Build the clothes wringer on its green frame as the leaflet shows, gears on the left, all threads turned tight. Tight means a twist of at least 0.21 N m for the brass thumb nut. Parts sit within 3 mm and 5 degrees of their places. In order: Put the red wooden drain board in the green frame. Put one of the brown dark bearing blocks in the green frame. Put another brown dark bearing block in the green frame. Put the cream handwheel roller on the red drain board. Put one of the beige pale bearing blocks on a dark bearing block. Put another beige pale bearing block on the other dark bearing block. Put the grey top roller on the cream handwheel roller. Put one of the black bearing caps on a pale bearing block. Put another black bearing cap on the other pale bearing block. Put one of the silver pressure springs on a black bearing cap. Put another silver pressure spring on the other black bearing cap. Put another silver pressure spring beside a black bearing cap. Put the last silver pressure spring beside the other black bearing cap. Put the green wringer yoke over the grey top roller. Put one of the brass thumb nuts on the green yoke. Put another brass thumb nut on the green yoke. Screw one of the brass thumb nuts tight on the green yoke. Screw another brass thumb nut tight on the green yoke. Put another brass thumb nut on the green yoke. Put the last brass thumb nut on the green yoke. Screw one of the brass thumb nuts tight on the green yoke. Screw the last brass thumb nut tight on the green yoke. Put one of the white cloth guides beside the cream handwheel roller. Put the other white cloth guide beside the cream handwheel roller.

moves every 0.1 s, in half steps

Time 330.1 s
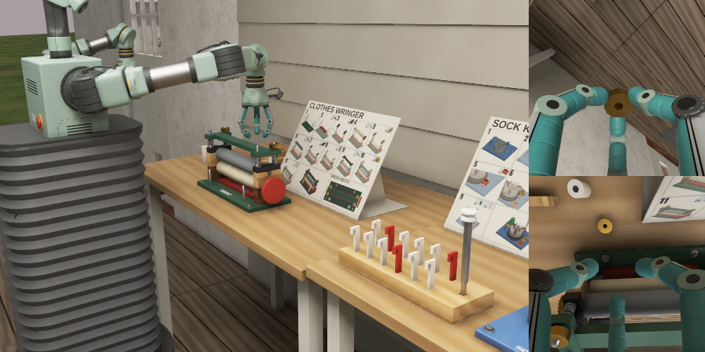C516 R491598714500600499496499400044t500470646i526515646m474515647e473534646 L361581845500600500404500471023t500521646i517492645m484492645e300540813

R517642538503390499500
R509638531503396499500
R505624525503408499500
R502598519501428498500 Lt500483491i487512492m512511493
R499570511501448498500
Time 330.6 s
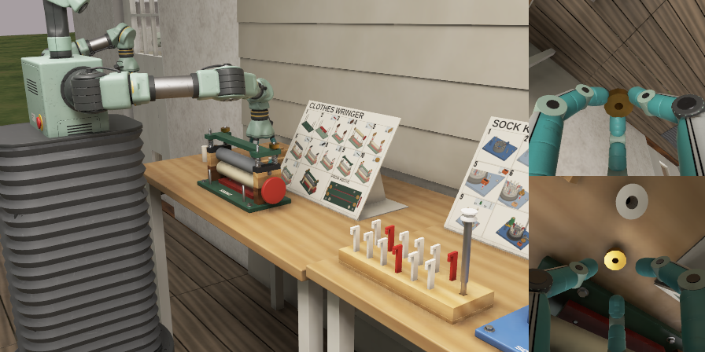C516 R494627721500600500565500424045t500469646i527515647m474515647e472550656 L361581845500600500404500471023t500521646i517492645m484492645e300540813

R498540504501470498500
hold
R499504497 Lt500482491i486512491m513512492
hold
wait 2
R497508496
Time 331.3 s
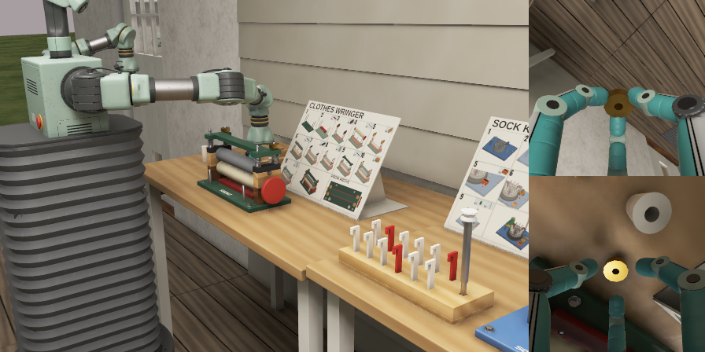C516 R494631722500600500572500431045t500469646i527515647m474515647e472553657 L361581845500600500404500471023t500521645i516491645m484492645e300540813

R497518496
R496526495
R497522496
R499520497
R499516497
